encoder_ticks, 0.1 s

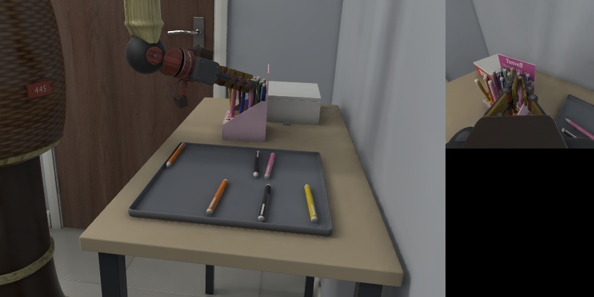R joints -14 30 70 77 -44 -70 3, 549 316 146, 51 80 -31, 84 -54 -2, 9. Torso joints 420. Base. Camera 893 -656 347, -36 87 -34, 92 39 2
1890,2386,2849,2927,1544,1246,2082,9,420,0,0,2048

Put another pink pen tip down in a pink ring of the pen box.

1882,2383,2843,2931,1551,1275,2084,0,420,0,0,2048
